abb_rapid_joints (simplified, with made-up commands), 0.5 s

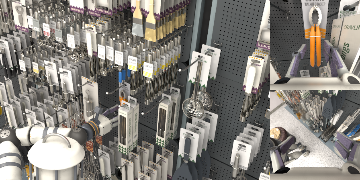R joints 151 76 100 108 131 91 4, 330 -243 1130, 37 58 -73, 75 -65 -14, 120. L joints 128 62 85 119 18 56 82, 580 246 1122, 100 -3 0, -3 -100 0, 54. Torso joints 402. Camera -358 -612 2050, 64 54 -54, 66 -75 3
T_ROB_R: MoveAbsJ [151.0,75.7,99.8,108.2,130.5,90.6,4.0], v10, fine, tool0;
T_ROB_R: g_MoveTo 120.0;
T_ROB_L: MoveAbsJ [128.0,62.0,85.0,119.5,18.5,56.3,82.2], v10, fine, tool0;
T_ROB_L: g_MoveTo 54.2;
Set_torso [401.6];

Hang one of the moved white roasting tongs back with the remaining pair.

T_ROB_R: MoveAbsJ [150.9,75.7,99.8,108.2,130.5,90.6,3.9], v10, fine, tool0;
T_ROB_L: MoveAbsJ [134.2,69.0,87.3,137.6,28.6,71.3,81.1], v200, fine, tool0;
